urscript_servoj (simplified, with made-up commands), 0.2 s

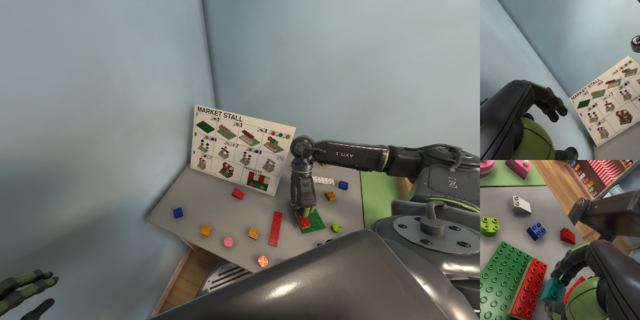R joints 49 69 -71 116 -80 98 58, 248 -305 90, 1 1 -100, -97 23 -1, 25, tips 15 28 124, 24 68 125, 6 68 125, -10 43 56, -22 42 51. L joints 54 133 -110 135 23 58 29, 198 302 271, 55 -54 -64, -45 46 -77, 42, tips 15 -18 124, 24 -76 126, 6 -75 125, -10 -40 66, -21 -39 59. Torso joints 413. Base. Head -19 51. Camera 91 -25 636, 60 -21 -77, -32 -95 0
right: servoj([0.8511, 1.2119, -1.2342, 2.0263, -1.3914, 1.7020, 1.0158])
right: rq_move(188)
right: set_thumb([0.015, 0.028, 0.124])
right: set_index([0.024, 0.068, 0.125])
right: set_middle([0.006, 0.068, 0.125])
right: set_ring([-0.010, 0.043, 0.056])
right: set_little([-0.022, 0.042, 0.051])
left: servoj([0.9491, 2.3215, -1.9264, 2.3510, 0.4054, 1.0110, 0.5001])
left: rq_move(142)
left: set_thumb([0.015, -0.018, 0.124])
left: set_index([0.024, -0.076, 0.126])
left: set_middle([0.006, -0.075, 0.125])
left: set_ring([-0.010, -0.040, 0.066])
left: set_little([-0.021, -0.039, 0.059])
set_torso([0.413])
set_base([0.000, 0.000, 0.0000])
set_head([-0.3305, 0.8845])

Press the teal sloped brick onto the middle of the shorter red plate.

right: servoj([0.8151, 1.2546, -1.2604, 2.0415, -1.4541, 1.7109, 0.8909])
right: rq_move(227)
right: set_thumb([0.019, 0.063, 0.108])
right: set_index([0.022, 0.047, 0.118])
right: set_middle([0.005, 0.049, 0.117])
right: set_ring([-0.010, 0.042, 0.056])
right: set_little([-0.021, 0.041, 0.051])
left: set_little([-0.021, -0.039, 0.058])
set_base([0.000, 0.000, -0.0001])
